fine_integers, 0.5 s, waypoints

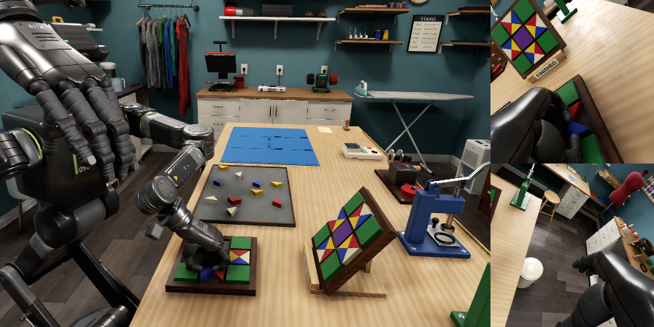R 556 -398 417, 0 0 -100, 100 0 0, 96, tips 15 -12 123, 21 106 124, 4 106 125, -13 107 122, -28 104 102. L 529 -109 26, 2 1 -100, -91 -42 -2, 10, tips 18 -28 107, 18 -64 108, 6 -43 68, -10 -41 61, -22 -40 56. Camera 854 -631 540, -38 85 -36, 91 41 2
55617,-39832,41719,-22227,-22200,-32,9600,1495,-1202,12307,2111,10563,12424,395,10632,12533,-1254,10667,12163,-2815,10435,10223,52899,-10857,2626,-26328,16729,-179,1043,1757,-2833,10675,1768,-6426,10838,636,-4326,6838,-1019,-4111,6124,-2177,-4045,5556

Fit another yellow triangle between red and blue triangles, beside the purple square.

55599,-39828,41724,-22225,-22197,-35,9600,1492,-1200,12307,2112,10562,12425,393,10631,12533,-1256,10666,12164,-2816,10434,10224,52801,-10863,2700,-26323,16736,-174,1480,1756,-2514,10682,1778,-6720,10813,634,-4323,7181,-1019,-4061,6374,-2127,-3995,5756
